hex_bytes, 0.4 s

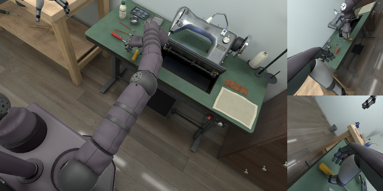R 61 833 761, 2 96 28, -96 -6 27, 40, tips 15 14 139, 21 69 140, 4 69 140, -13 70 136, -27 72 121. L -352 622 743, 0 100 0, -87 0 -49, 114, tips 15 25 137, 21 -109 140, 4 -110 141, -13 -110 136, -28 -109 119. Camera 1646, 12 87 48, 99 -14 0

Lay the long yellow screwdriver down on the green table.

84C7E49638078AF80FA6C8008008008008008008008008008008008008008008007FC7FF802800800800000800800800800800800800800800800800800800800800
